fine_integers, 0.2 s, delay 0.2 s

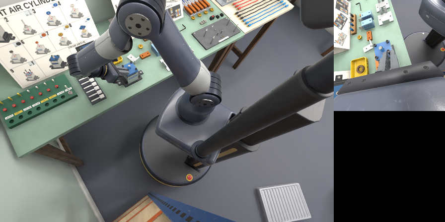R 405 38 910, -29 -68 -68, -92 39 0, 9. Base. Camera 75 399 1608, 10 -40 -91, -85 -51 13
40550,3828,91025,13247,-19911,5756,861,0,0,0

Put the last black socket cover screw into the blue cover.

40518,3882,90382,13250,-19913,5755,617,23,4,-1
